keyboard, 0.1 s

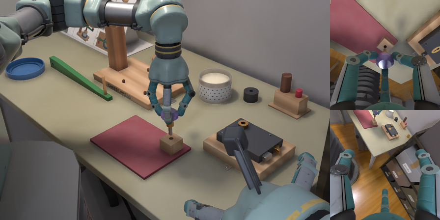R 98 386 359, 10 65 76, 98 6 -18, 142, tips 0 -82 147, 71 41 147, -71 41 147. L -11 597 899, -1 99 -10, 91 5 41, 38, tips 0 26 146, 24 -13 146, -23 -14 146. Base. Camera 1448, -2 55 84, 100 4 0

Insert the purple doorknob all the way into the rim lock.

L> x14
